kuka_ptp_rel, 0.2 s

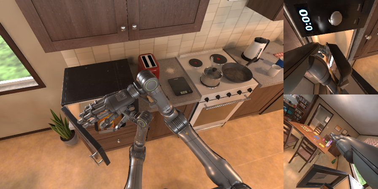R joints 110 -2 62 84 -93 -14, 473 260 1366, -10 43 -90, -24 87 44, 35, tips 66 124 88, 32 171 115, 5 182 121, -21 173 116, -47 145 104. L joints 64 -6 111 -64 -112 -56, 651 264 1107, 3 87 -49, -100 0 -6, 114, tips 18 25 141, 25 -130 144, 6 -125 149, -15 -123 145, -34 -122 123. Torso joints 566. Camera 118 207 1952, 62 -16 -77, -25 -97 0

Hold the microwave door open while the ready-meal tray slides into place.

R: PTP_REL {A1 -0.16, A2 -0.03, A3 0.34, A4 -0.04, A5 -0.05, A6 0.18}
R: GRIP(35.1)
L: PTP_REL {A1 -0.08, A2 -0.05, A3 0.00, A4 -0.01, A5 0.08, A6 0.05}
SET_torso({t1 -17.2})
